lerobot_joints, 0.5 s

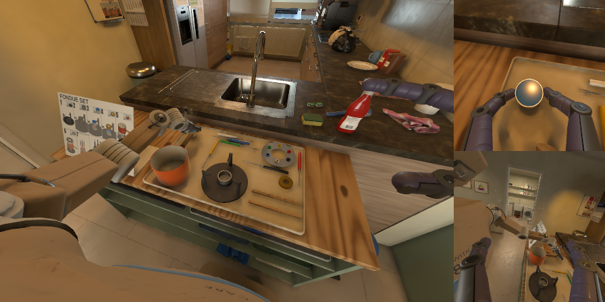R joints 121 66 -108 130 5 31 -172, 289 -76 487, -6 100 -7, 99 7 13, 126, tips 0 -74 146, 0 74 147. L joints 48 29 -23 48 -26 -45 144, 649 464 56, 63 20 -75, 30 -95 0, 44, tips 0 30 146, 0 -30 147. Torso joints 533. Base. Head 22 45. Camera 95 31 585, 65 27 -71, 38 -93 0
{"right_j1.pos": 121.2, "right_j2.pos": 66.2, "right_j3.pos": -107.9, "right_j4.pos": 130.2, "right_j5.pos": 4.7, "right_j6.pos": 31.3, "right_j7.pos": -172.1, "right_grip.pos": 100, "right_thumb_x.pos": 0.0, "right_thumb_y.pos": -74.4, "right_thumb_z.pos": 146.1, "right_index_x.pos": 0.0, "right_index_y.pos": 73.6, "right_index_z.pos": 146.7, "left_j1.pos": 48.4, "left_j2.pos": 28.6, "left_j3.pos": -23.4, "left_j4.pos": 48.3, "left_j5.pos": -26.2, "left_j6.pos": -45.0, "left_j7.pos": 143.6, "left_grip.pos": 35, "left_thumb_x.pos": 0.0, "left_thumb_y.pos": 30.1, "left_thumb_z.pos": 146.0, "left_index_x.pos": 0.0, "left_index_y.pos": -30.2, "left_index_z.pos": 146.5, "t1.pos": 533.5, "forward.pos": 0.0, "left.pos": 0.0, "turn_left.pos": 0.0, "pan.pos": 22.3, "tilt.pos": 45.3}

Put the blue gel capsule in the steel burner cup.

{"right_j1.pos": 121.2, "right_j2.pos": 66.2, "right_j3.pos": -107.9, "right_j4.pos": 130.2, "right_j5.pos": 4.7, "right_j6.pos": 31.3, "right_j7.pos": -172.1, "right_grip.pos": 100, "right_thumb_x.pos": 0.0, "right_thumb_y.pos": -74.4, "right_thumb_z.pos": 146.1, "right_index_x.pos": 0.0, "right_index_y.pos": 73.6, "right_index_z.pos": 146.7, "left_j1.pos": 45.3, "left_j2.pos": 32.5, "left_j3.pos": -14.2, "left_j4.pos": 67.9, "left_j5.pos": -53.0, "left_j6.pos": -48.3, "left_j7.pos": 149.8, "left_grip.pos": 23, "left_thumb_x.pos": 0.0, "left_thumb_y.pos": 20.5, "left_thumb_z.pos": 143.9, "left_index_x.pos": 0.0, "left_index_y.pos": -16.6, "left_index_z.pos": 143.5, "t1.pos": 533.7, "forward.pos": 0.2, "left.pos": 0.1, "turn_left.pos": 0.0, "pan.pos": 22.3, "tilt.pos": 45.2}
